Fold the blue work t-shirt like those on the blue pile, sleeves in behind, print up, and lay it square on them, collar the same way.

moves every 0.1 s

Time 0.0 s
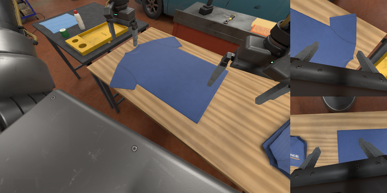C557 R559562292500600500412500548110e592467239 L475574374500600500413500548110e422495342 E529558

hold
E492499
E471498
E441496
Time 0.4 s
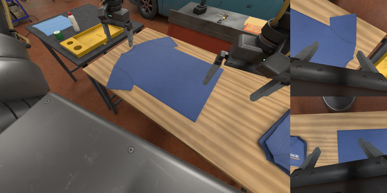C557 R555562296500600500409500542110e591467245 L466574372500600500409500542110e415495337 E525557

E409493
E382491
E360489
E349488
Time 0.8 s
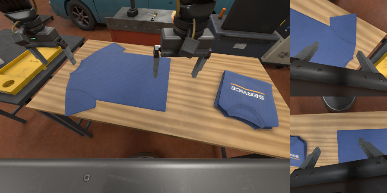C555 R516562314500600500400500492110e573468288 L401575336500600500400500492110e374495280 E495555

E348488
E358489
E376491
E404493
